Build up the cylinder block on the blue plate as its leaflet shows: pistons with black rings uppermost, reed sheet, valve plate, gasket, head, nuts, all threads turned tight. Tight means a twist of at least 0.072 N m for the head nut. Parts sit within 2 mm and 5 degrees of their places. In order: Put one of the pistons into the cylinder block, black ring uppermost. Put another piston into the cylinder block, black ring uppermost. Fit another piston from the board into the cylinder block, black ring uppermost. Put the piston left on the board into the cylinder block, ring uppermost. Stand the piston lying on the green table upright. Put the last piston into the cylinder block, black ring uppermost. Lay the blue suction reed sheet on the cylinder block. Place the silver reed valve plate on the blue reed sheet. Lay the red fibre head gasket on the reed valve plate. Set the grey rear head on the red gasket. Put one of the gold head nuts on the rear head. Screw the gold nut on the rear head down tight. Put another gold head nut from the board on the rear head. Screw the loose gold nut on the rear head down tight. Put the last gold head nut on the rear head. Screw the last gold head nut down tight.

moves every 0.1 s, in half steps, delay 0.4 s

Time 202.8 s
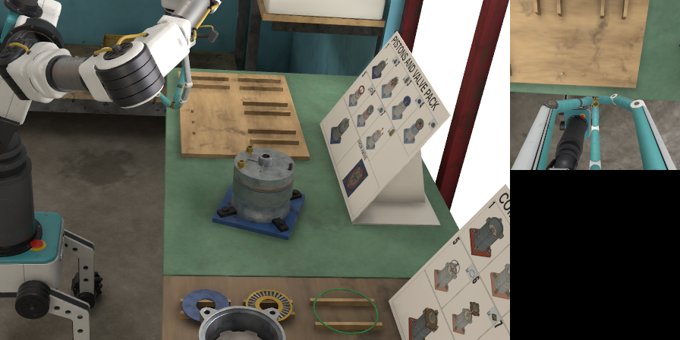C532 R471696644500600501472501404009t500490699i510506699m491506699e452643559

R611476363499422499500e467508470
R615490361497420500500e479512478
R616494360499420499500e488510486
R616496360497420497500e497508494
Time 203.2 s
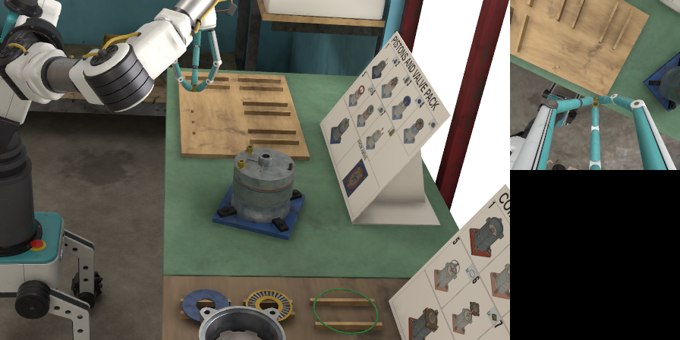C532 R487680625500600501518501402009t500490699i510506699m491506699e447644554

R616500360497422497500e507504504
R616500360497422497500e519500515
R614500363497422497500e527494524
R607504373497426497500
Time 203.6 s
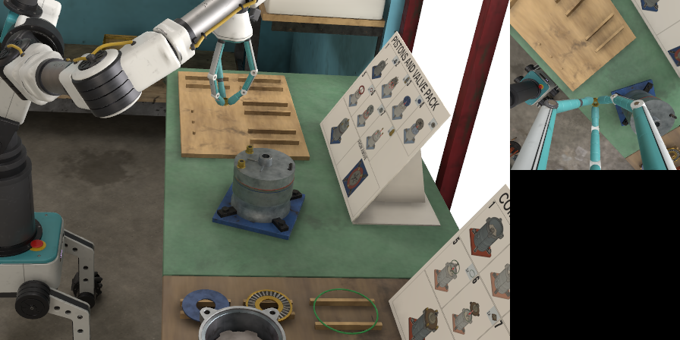C532 R505679603499600501557502418009t500490699i510506699m491506699e444645551

R594510388497436497500
R571520416497456497500
R548530444
R526530472
